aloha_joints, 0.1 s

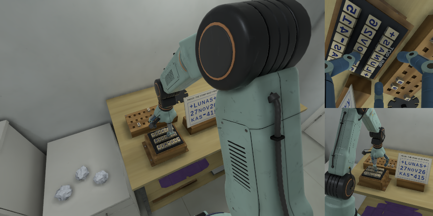R joints 1 20 114 1 34 -2, 441 -10 112, 7 0 -100, 100 1 7, 74, tips 0 -45 146, 39 22 147, -39 22 146. Torso joints 275. Base. Camera 43 177 706, 63 -28 -73, -41 -91 0
[0.023, 0.355, 1.993, 0.011, 0.589, -0.039, 0.52, 0.000, -0.045, 0.146, 0.039, 0.022, 0.147, -0.039, 0.022, 0.146, 0.275, 0.000, 0.000, 0.000]

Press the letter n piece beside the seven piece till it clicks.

[0.024, 0.343, 2.012, 0.016, 0.561, -0.043, 0.52, 0.000, -0.045, 0.147, 0.039, 0.022, 0.147, -0.039, 0.023, 0.146, 0.275, 0.000, 0.000, 0.000]
